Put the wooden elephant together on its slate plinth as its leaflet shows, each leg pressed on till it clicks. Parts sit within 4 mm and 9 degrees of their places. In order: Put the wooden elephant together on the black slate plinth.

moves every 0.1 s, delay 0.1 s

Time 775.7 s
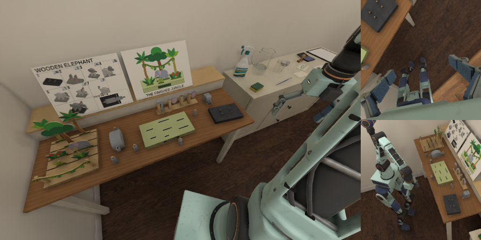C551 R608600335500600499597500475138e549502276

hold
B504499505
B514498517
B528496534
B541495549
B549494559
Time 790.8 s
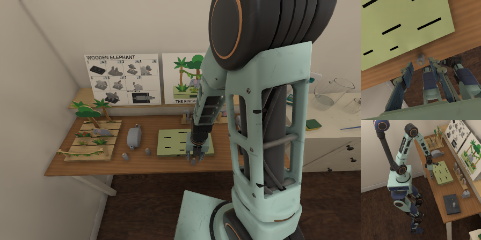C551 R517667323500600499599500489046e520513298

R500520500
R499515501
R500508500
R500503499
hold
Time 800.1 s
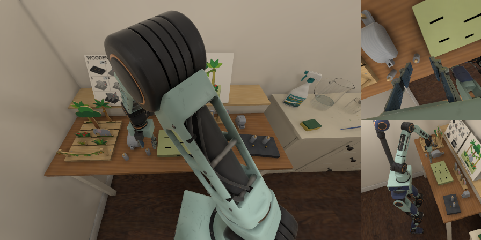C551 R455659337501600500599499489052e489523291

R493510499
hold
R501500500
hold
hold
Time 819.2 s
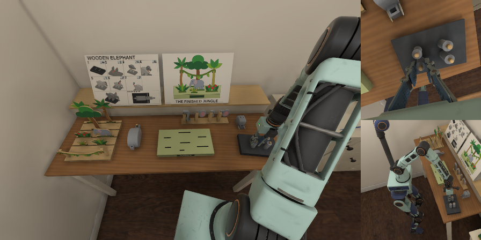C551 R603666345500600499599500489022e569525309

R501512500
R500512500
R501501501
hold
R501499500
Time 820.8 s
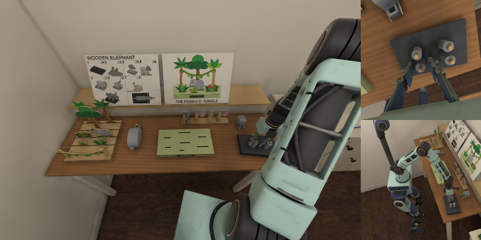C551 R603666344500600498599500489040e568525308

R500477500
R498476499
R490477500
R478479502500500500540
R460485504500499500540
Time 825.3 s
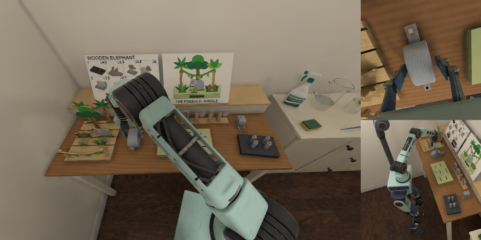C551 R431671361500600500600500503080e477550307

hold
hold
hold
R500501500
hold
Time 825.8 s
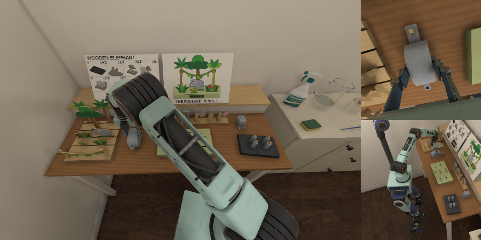C551 R431671361500600500600500503057e477550307

hold
R501490500
R504479500
R516467500500502500500
R530463499500505500500
R544468499500509500500
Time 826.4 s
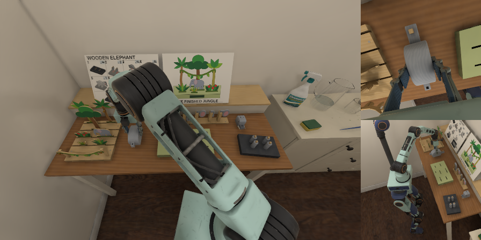C551 R438660360500600500600500500057e482540304

R555476498500512500500
R560484498499515499500e525470491
R561489498499517499500e523475491
R560492497499518499500
R561493497500519499500
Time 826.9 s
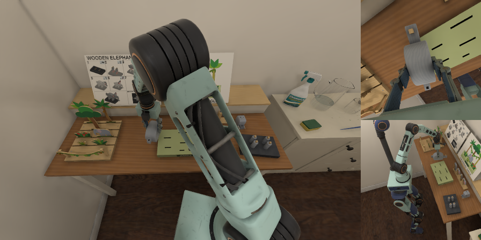C551 R469651359500600500596500471057e497523299

R562494497500519499500
R562495497500519500500
R562496497499519500500
R563496497499519499500
R562496497500519499500
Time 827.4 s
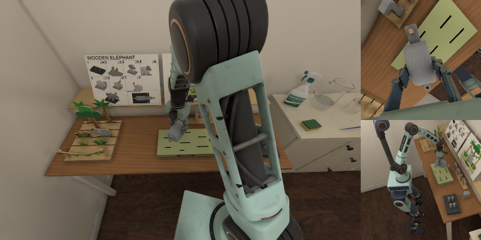C551 R503649357500600500579500439057e510515297

R562495496500519499500
R561495496500518499500
R561496496500518499500
R563496496500519500500
R562495496500519500500
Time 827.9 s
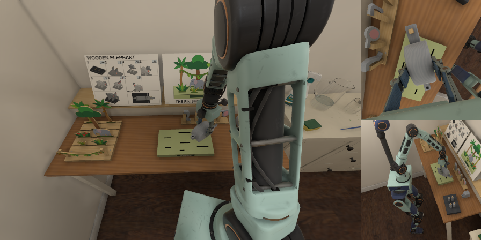C551 R536647354500600500553500415057e523511297

R562495495499519499500
R561495495500518499500
R562494496500519499500e518503508
R563494495500519500500e518505509
R561494496500518499500
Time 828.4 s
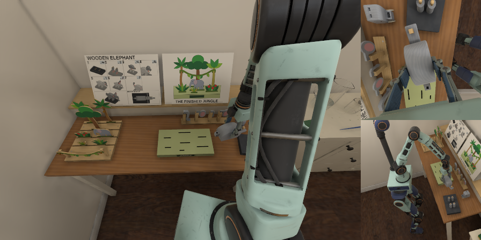C551 R570645352500600500520500402057e534513301

R561494495500518499500
R561495494500516499500
R560496494500513499500
R557498495500510499500
R550501495500507499500
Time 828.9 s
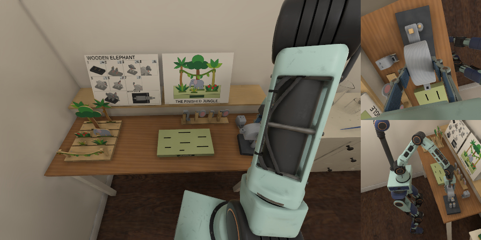C551 R603643348500600499492499400057e548518307

R534507497
R519511498501501499500
R507508499
hold
hold
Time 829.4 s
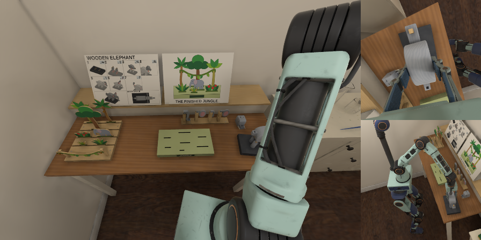C551 R613647347501600500489500401057e555522310

hold
hold
R500501500
R499503500
R499504500
R500504499
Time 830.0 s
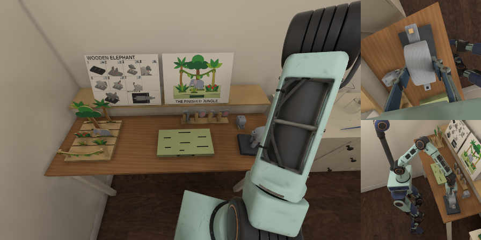C551 R613648347501600500489500401057e555522310

R500503499
R500503500
R500504500
R500505500
R500504500
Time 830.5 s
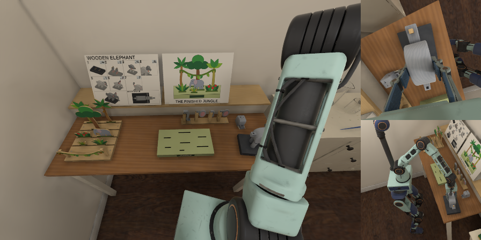C551 R613650347501600500489500401057e556524311

R500503500
R500503500
R500504500
hold
R500499500500500500500
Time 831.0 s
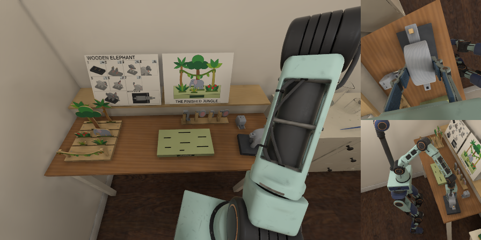C551 R613652347500600500489500401057e557524312

hold
hold
hold
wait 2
R500500500500500500517
hold
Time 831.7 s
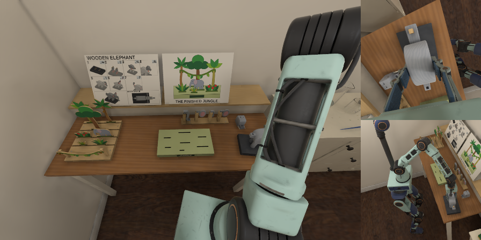C551 R613652347500600500489500401058e556524312

hold
hold
hold
hold
R499491499
R499482499
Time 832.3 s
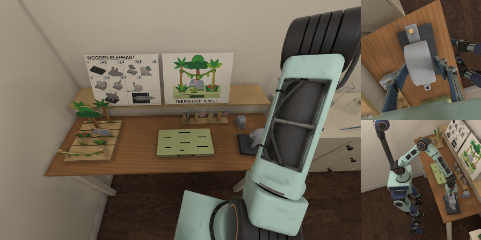C551 R613652347500600500489500401075e556523311

R500478500
R500477502
R500475506500497500500
R499475512500492500497
R497480524500481500500
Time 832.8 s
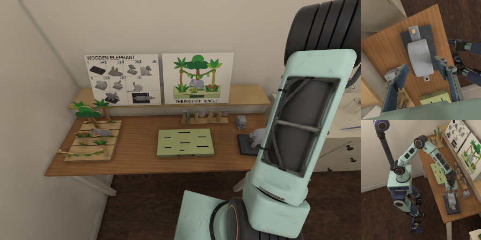C551 R613639349500600500493500400075e553519307

R494489534499470500500
R492497538499464500500
R491505536500464500500
R490511534501463500500
R489515533501463500500
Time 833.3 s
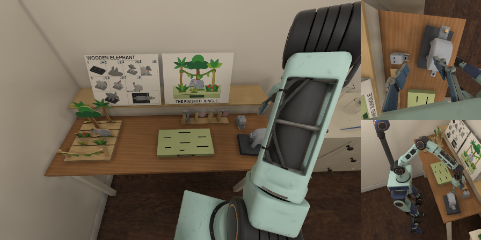C551 R609636367500600499549499413072e556524312

R489519532501463500500
R489521530501463500500
R489524526501463500500
R489526524501463500500
R489530522500465500500
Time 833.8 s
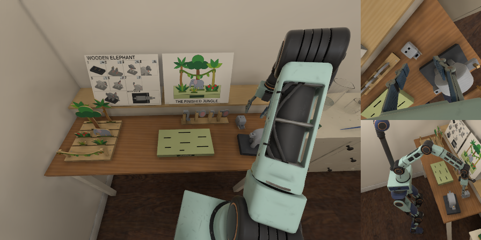C551 R603647383500600500594500466072e562535320

R489532520500469500500
R491528514501479500500
R495521508501490500500
R498512503
R500504501501500500500
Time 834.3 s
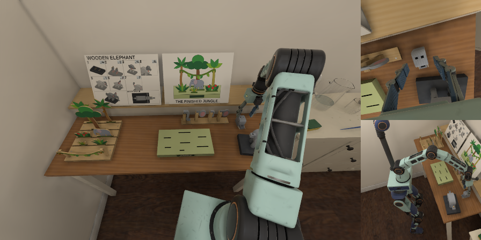C551 R599661391500600499600500506072e564545325

R500500500
hold
R500502500500500500495
R500508501
R499515502
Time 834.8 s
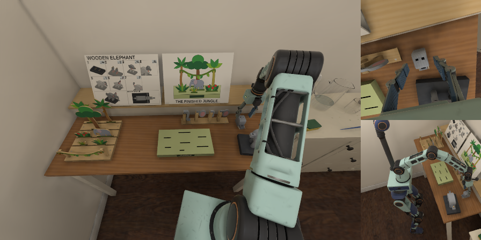C551 R599663391500600500600500506067e565546326

R499520502
R500521501
R501520499
R500515500
R500508500
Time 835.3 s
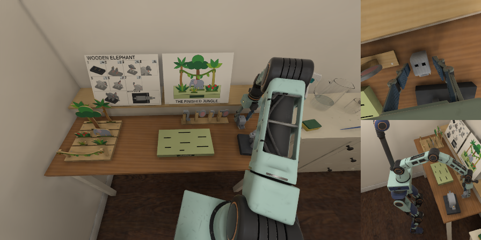C551 R599673391500600499600500506067e566552328

Re495502503
hold
R499500500500500500462
R500500500
hold
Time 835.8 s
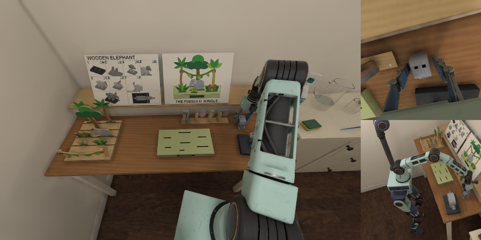C551 R599674391500600500600500506060e564553329

hold
hold
hold
hold
hold
R502490499
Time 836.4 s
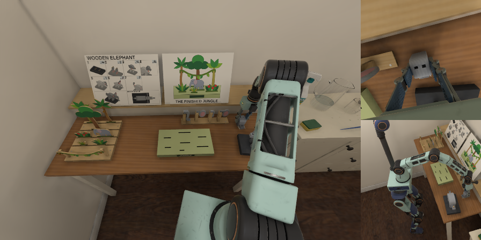C551 R599674391500600500600500506043e564553329

R505478497500498500500
R513464492500490500500
R521456486500481500500
R529451480500473500500
R530453475499469500500
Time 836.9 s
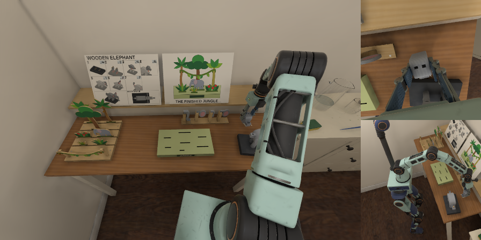C551 R606658387500600500597500526043e569540320

R532455471499466500500
R532458467499465500500
R532462463500466500500
R532466458500465500500
R531475452499465500500
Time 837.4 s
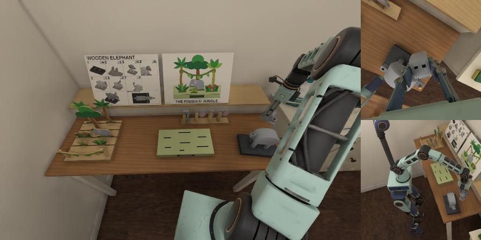C551 R623635369500600500561500579043e577525302

R528488449499466500500
R521508455499471500500
R514525464500477500500
R507530480499487500500
R503524491499495500500
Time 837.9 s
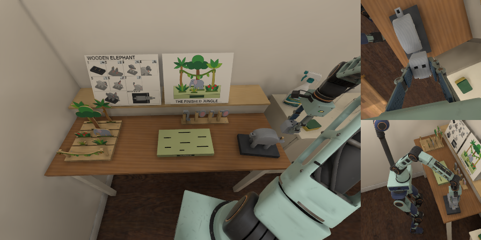C551 R634637346500600500513500599043e585522290

R500512499
R499504500
hold
hold
hold
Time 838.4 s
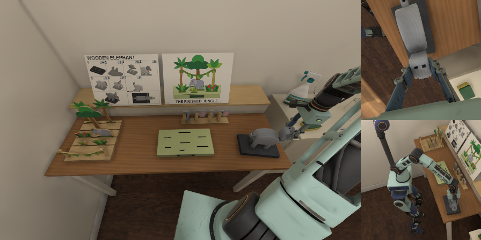C551 R634642345500600499511501599043e585523291

R500502500
R500504501501499500500
R500505501
R500505501
R500505500
R500505500
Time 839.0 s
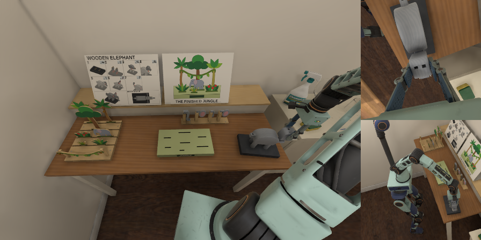C551 R635644345500600500510500599043e586524292

R500506500
R500506500
R500505500
R500505500
R500505500
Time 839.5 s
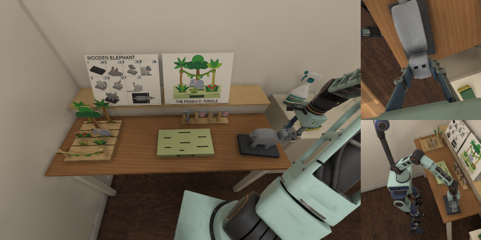C551 R635647345500600500510500599043e587525293

R500505500
hold
hold
R500501500500500500517
hold
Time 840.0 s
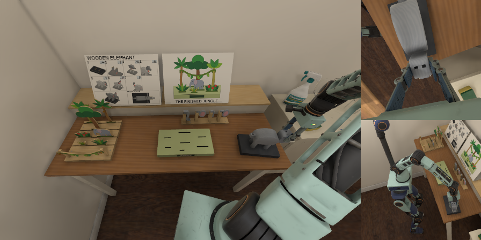C551 R635649345500600500510500599043e588526293

hold
hold
hold
hold
hold
R500490500
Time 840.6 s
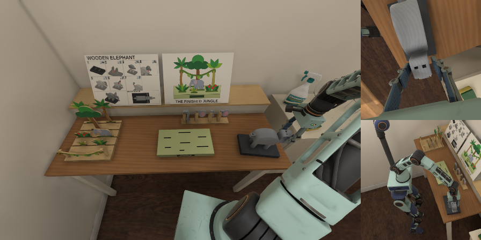C551 R635649345500600500510500599060e588526293

R500480500
R499475500
R497475501
R486477506
R472479512500500501480
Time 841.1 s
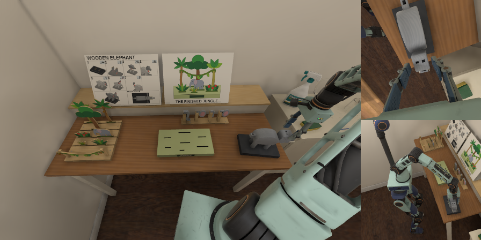C551 R632637346500600500510500599060e583520290

R456488518500499501500
R446496522
R441502524500498501500
R438504524
R440505523500498501500
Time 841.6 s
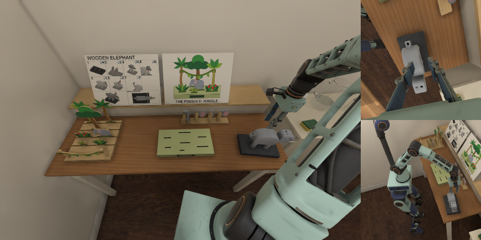C551 R604634358499600500508500600040e571515293

R439505524500497501500
R439506524
R440506524500498502500
R439506524500498502500
R440505523500498501500e477505517
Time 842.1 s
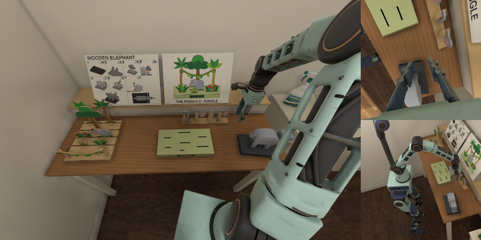C551 R571638371497600500504500600040e560516301

R438504523500498501500e475506517
R439504523501498502500e477508517
R441505523501498502500e478510517
R439505523501498501500e478513519
R438505523500497501500e476515520
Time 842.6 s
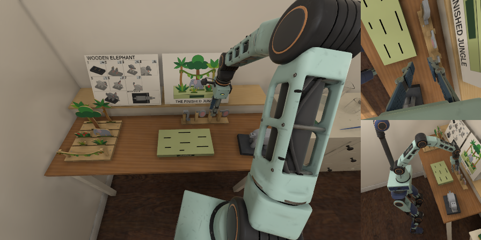C551 R538640384496600500500500600040e547521311

R439506523
R445509521501499501500
R449512518501499501500
R466516512
R483517507
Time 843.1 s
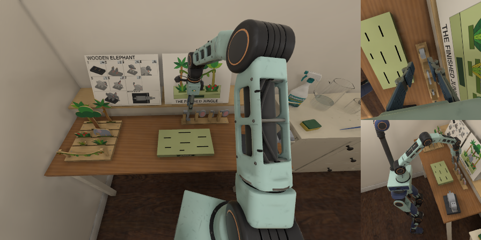C551 R510646394495600500497500600040e534532321

R495511503
hold
hold
R500499500
R500501500500500501497
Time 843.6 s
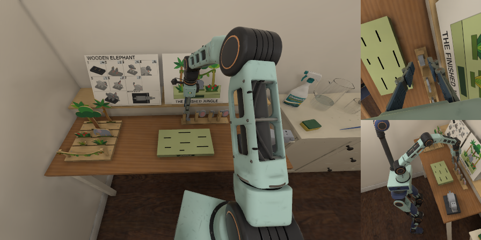C551 R509649395495600500497500600040e533533323

R501508501
R502515502499499501500
R502518502
R501516501
R500508501
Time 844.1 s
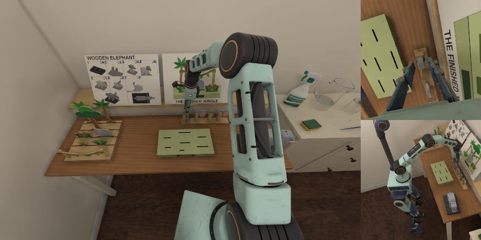C551 R509655396493600499497501600037e534537325

hold
R500500500
R500500500500500500463
R500500500
hold
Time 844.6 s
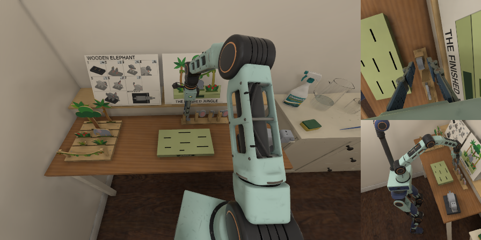C551 R509656396493600499497500600028e534538326

hold
hold
hold
hold
hold
R500492500
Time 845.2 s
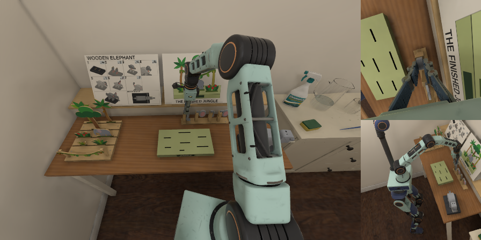C551 R509656396493600499497500600015e534538326

R501483500
R502475500
R503470500
R507460500
R512451499500501500500
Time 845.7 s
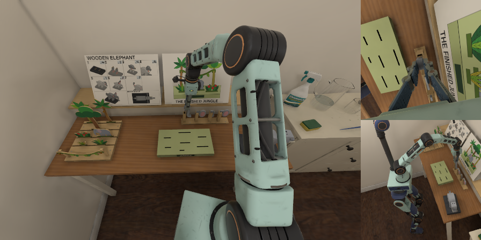C551 R511641396493600500497500600015e536531321

R522447498
R532448497499501500500
R540455495499501499500
R548460494
R552468491499502499500
